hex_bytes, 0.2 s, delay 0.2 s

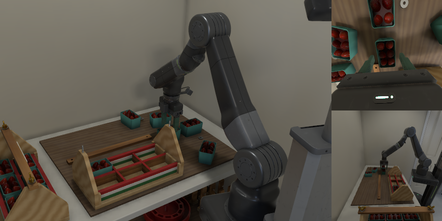R 55 749 1343, 0 100 0, 57 0 -82, 72. Base. Camera 834, 2 45 89, 100 -5 0

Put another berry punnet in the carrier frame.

8027FF861800800800574800800800
